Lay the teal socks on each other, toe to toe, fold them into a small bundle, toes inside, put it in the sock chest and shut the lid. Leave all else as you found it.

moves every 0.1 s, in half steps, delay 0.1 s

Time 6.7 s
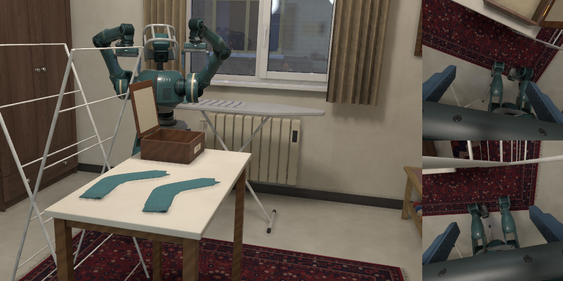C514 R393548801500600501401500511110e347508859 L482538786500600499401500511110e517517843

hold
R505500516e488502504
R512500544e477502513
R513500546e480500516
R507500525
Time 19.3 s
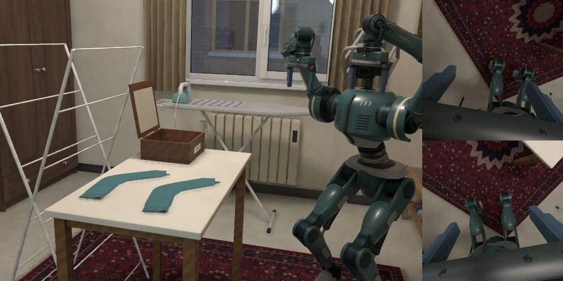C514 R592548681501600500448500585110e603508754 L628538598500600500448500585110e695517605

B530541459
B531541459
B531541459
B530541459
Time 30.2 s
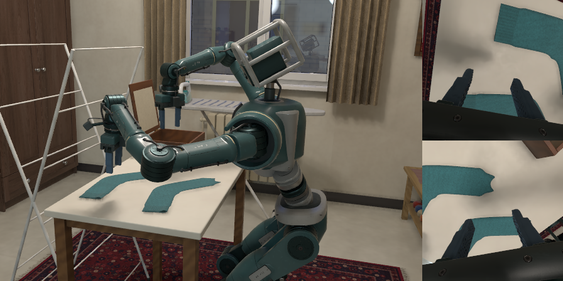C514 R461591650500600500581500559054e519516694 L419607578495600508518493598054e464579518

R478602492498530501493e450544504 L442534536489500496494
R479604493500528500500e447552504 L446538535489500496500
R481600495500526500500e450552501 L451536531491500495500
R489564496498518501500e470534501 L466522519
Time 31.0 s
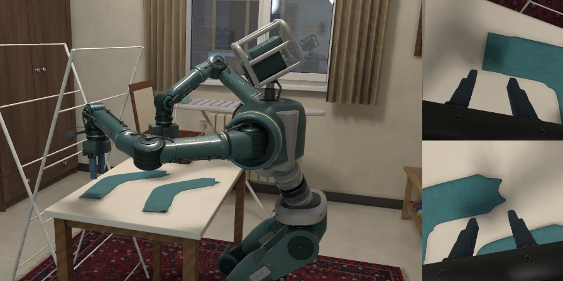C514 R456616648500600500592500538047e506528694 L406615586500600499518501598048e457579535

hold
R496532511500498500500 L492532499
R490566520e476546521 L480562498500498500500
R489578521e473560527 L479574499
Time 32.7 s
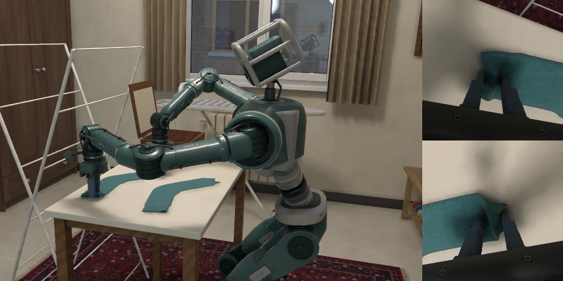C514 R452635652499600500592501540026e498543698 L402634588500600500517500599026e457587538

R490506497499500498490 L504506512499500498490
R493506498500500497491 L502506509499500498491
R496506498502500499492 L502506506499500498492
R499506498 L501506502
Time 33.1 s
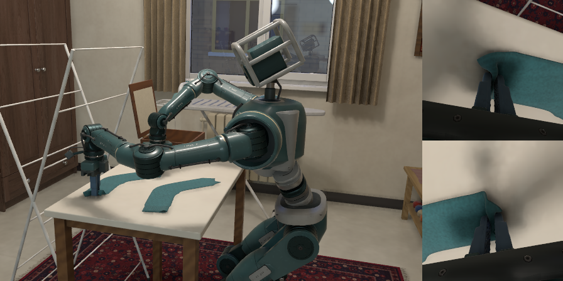C514 R450635651499600500592501540006e498544697 L403634590500600500517500599006e457587539

R500506500499500498495 L500506500500500500495
hold
hold
R503506500502500499500
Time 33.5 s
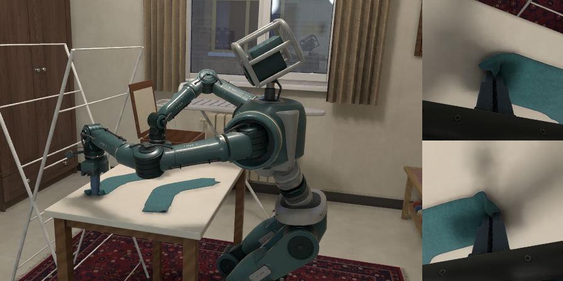C514 R450635651499600499592501539003e498545697 L403634590500600501517499599003e457587539

R509496498 L509496495
R522476493 L523476490
R537460486500498500500 L539460482499498498500
R550458479500496500500 L554456475500496500500
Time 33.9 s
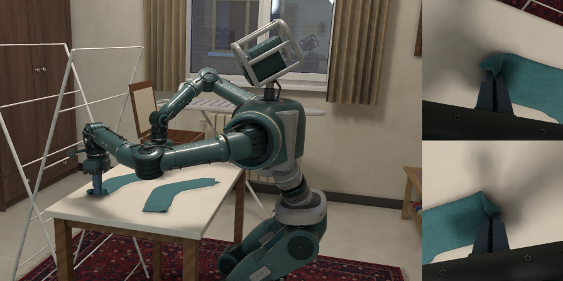C514 R455629649499600500592501540003e500541698 L409628588500600500516500599003e458586535

R559468474 L567468468500496500500
R567480473500496497500e522464496 L574480465499496498500e524494433
R573488470500494500500 L580488463499496498500
R573494470500494500500 L583492463500496497500
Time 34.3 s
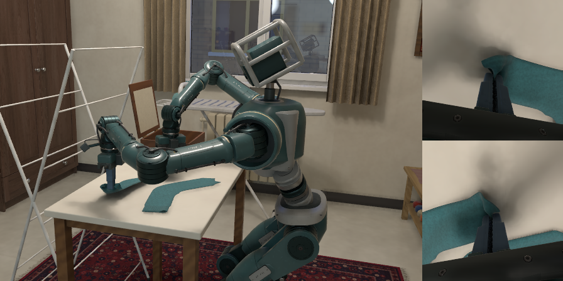C514 R468626644499600500590501543003e505533698 L422624582499600500514500599003e463585521

R574496468 L584496462500496497500
R574498468500496497500 L584498462499496498500
R575500469500494497500e510474480 L584500462499496498500
R575500469 L584498462500496497500
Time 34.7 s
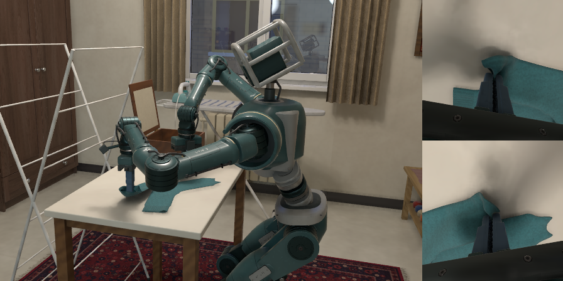C514 R483625638500600500589500546003e507528695 L440624574499600500511501599003e471585509

R560500476500496500500 L569500469500496497500
R531500488 L536500484
hold
hold
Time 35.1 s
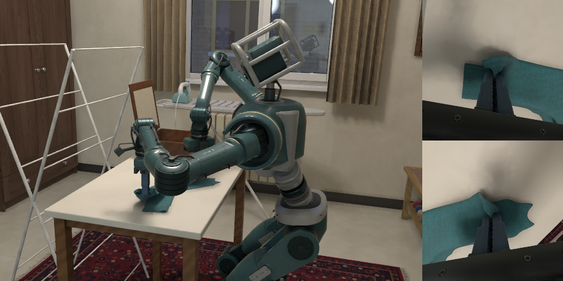C514 R491625635500600500588500547003e508525692 L449624571500600500509500600003e476585503

R500500500 L500500500
hold
R502500499 L502500499
R511504494500498500500 L515504493500498500500
R523508490500496500500 L529508485500496500500
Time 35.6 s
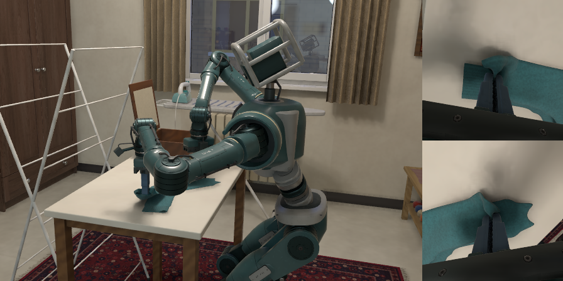C514 R492625634500600500588500547003e508525692 L450624570500600500509500600003e477585502

R529508488500494500500 L538508480500494500500
R529508488 L538508480500494500500
R529510488500496500500 L539508482500496500500
R527510489500496500520 L536508482500496500520
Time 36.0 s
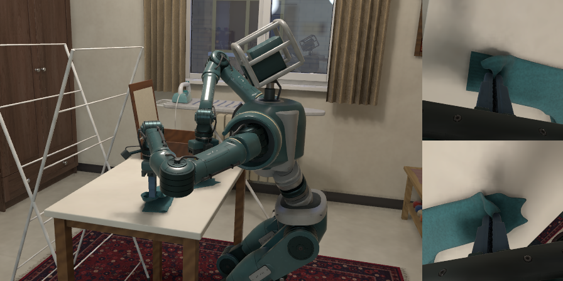C514 R498627632500600500587500550003e508524688 L458626566500600500505500600003e482584497

R526504497500496500500 L524504479
R523498507500498500540 L507500477500498500536
R521496511500500500532 L499498476
R520494510500500500525 L499494476500500500519
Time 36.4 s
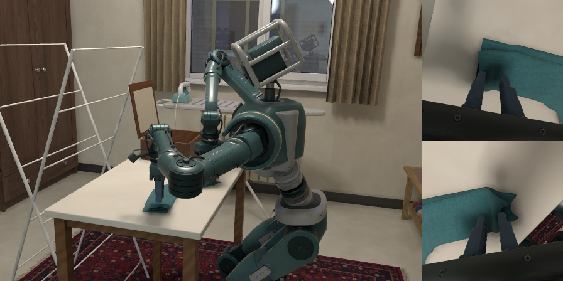C514 R503627632500600500586500551027e509523688 L461626562500600500504500600032e488582493

R517482499e515486503 L508474484
R515466486499500498509e517482499 L519452495
R511458479e517484499 L526440500499500498500
R510456477 L526440500
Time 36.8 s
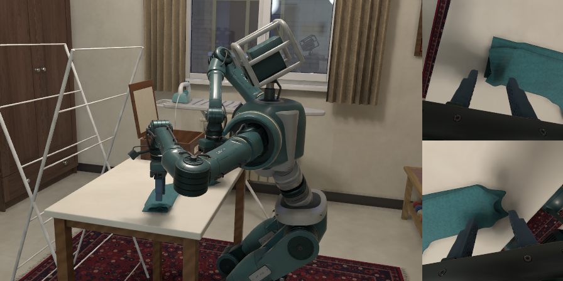C514 R506621630500600500586500551050e512519689 L465617560500600500504500600047e489579491

R509472485 L516462500
hold
L500500500
hold
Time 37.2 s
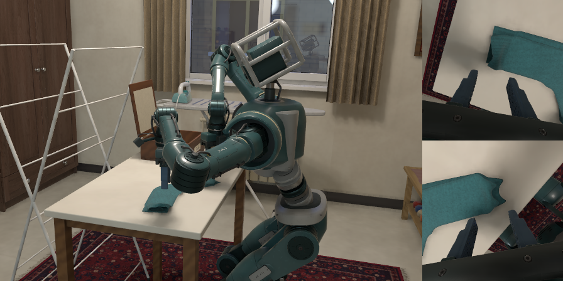C514 R507617628500600500586500551050e514518689 L467613560500600500504500600047e489578492

R498504501 L499500496
R492528509498502504500 L495496471
R486554518496504508500 L490494442
R488564520496504508500 L489492427
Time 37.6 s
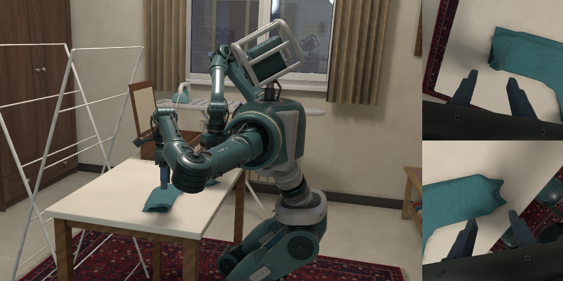C514 R506623630497600498587503550050e512519688 L466612554500600500504500600047e495577488

R491560515 L489492427500502500500
R497552510500502503500 L488492430500504500500
R498542504498500501487e481508466 L489494435500504500500
R496526498498500501500e487504477 L494496459
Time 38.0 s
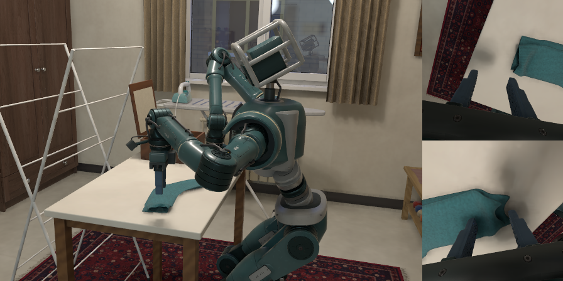C514 R505633633495600498587506549050e508522682 L464610541500600500506500600047e509572482

R492510496498500501477 L498498484
R489508496
R489508496502500499482
R489508496
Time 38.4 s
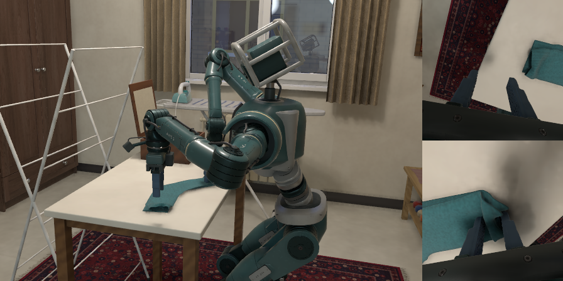C514 R502634631494600496587507549017e507522681 L464610537500600500506500600047e511571481

R490510497502500499492
R490510497502500499494
R490510497
hold
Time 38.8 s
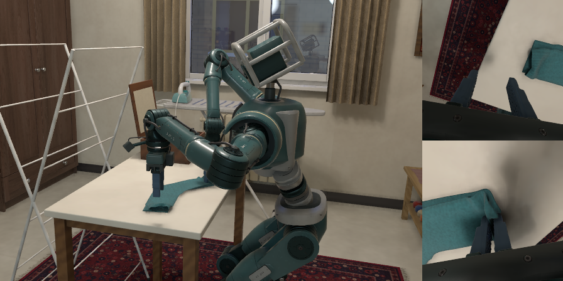C514 R501634630494600497587507549006e506523681 L464610537500600500506500600047e511572481

hold
R497510500
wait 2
R487476490502494496500
R477444477505486493500
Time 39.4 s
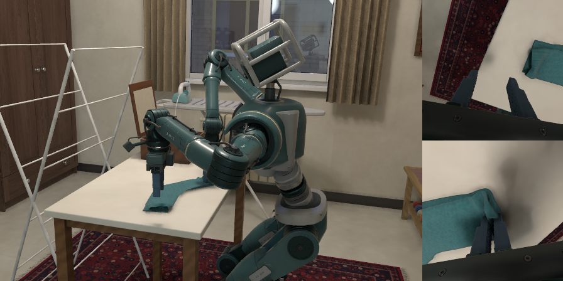C514 R500633629495600497586505550006e506523682 L464610537500600500506500600047e511572481

R469426463505478493500
R464428454503472495500
R455436446502468496500
R450450443502464499500
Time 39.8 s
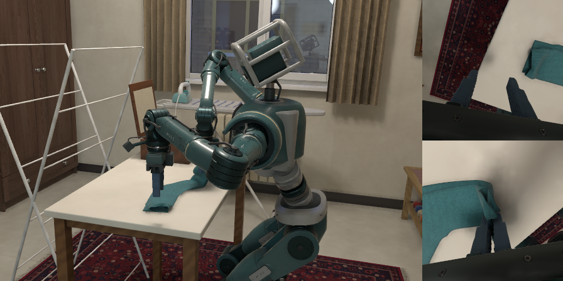C514 R492618620500600500575501566006e505525684 L464610537500600500506500600047e511572481

R447466440502462499500
R448480437500462500500e470524452
R448496437500464500500e471528447
R446508438498464501490e468536443
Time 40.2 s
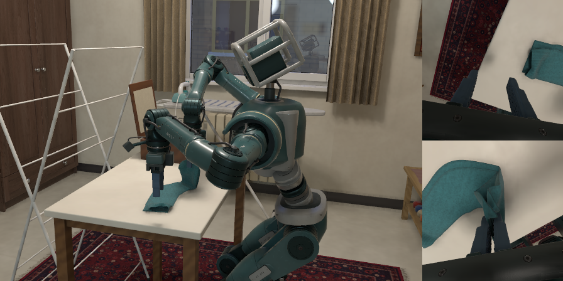C514 R482613609500600500557500582006e499530674 L464610537500600500506500600047e510572481

R443522438498464501500
R445530439498466501500
R450538443500472500500
R455542449501478502500
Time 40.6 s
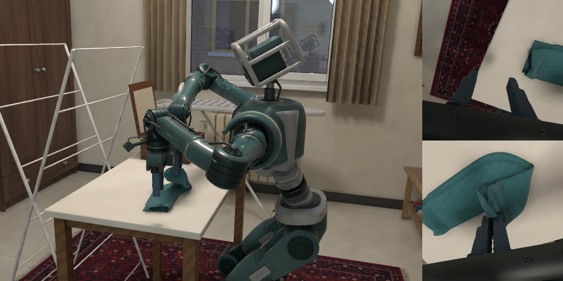C514 R471618595501600500535500594005e492541662 L464610537500600500506500600047e510572481

R463542456500486503500
R468538462498492501518
R478522472
R490506477500498500535
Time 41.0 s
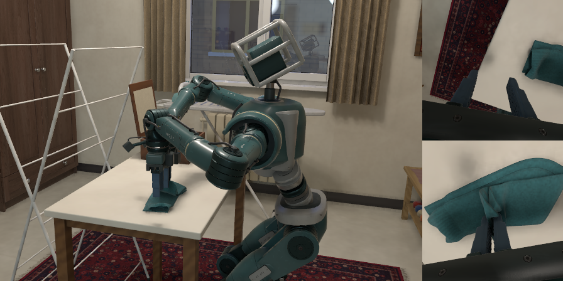C514 R464626586501600500526500596015e490550652 L464610537500600500506500600047e511572481

R494496479500500503500e498514484
R495492484e495518491
R500466500500502500500e500496510 L501502504
R509440518500504500506 L500502510
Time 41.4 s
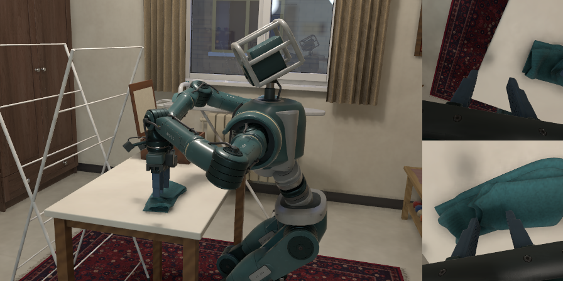C514 R463623583500600500527500596045e490551651 L464610537500600500506500600047e510572481

R516434540500510500500 L502504522
R524446557500514500506 L503506533
R531460569500518500500 L503506543
R535468577500520500506 L504508548
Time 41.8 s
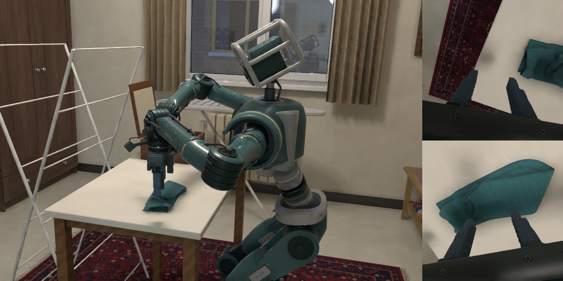C514 R466612592500600500534500594057e492542663 L464611542500600500506500600047e504574483

R537474583500522500500 L507510551
R538474584502522499506 L505510552
R539474582502522499500e536464578 L505508552
R536476576500522497500e538468572 L504508548e455508527
